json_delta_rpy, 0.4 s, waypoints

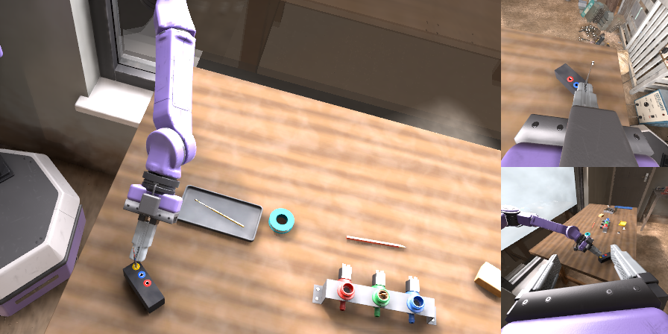R 409 -38 330, 47 83 -31, 88 -45 14, 94. L 611 154 62, 48 -71 -52, -83 -56 0, 2. Camera 1015 -63 1102, -35 41 -84, 64 76 11

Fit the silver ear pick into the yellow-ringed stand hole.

{"right": {"position": {"x": 0.2, "y": 0.0, "z": -0.2}}, "left": {"position": {"x": 0.0, "y": -0.2, "z": -2.0}, "rotation": {"roll": 0.5, "pitch": 0.0, "yaw": 0.0}, "grip": 0.33}}
